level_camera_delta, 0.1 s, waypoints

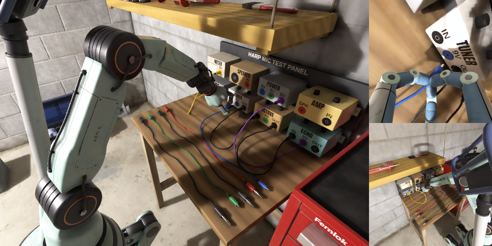R 165 500 765, 55 78 28, 75 -31 -59, 1, tips 0 -9 133, 6 3 129, -7 7 133. Base. Camera 535, -3 60 80, 100 6 0

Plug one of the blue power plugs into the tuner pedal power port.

R501502502500500500499t500505497i497499498m507494495 B500500500
